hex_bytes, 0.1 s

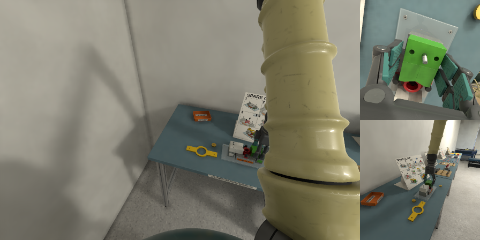R 425 624 502, 0 100 1, -30 1 -95, 66. Base. Camera 698, 0 63 78, 100 0 0

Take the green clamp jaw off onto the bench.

800800800800800800687800800800
